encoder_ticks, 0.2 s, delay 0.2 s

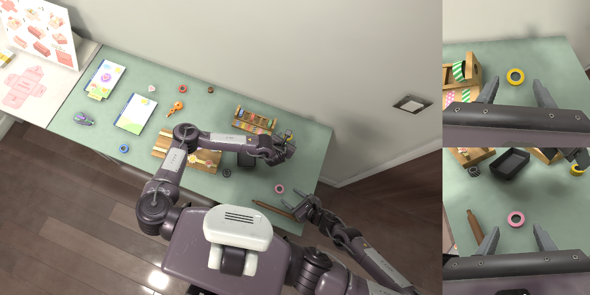R joints 27 103 -76 139 -6 3 -129, 320 -195 56, 39 63 -67, 85 -53 0, 61. L joints 67 10 -90 87 -39 -58 -62, 566 -119 55, 71 -21 -67, -28 -96 0, 61. Torso joints 693. Base. Camera 81 33 1151, 30 10 -95, 33 -94 1
2351,3216,1185,3626,1984,2087,582,61,2814,2160,1021,3037,1602,1391,1347,61,693,0,0,2048

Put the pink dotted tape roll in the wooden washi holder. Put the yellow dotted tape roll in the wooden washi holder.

2348,3092,1201,3583,1953,2010,578,61,2823,2122,968,2935,1678,1455,1305,61,693,0,0,2048
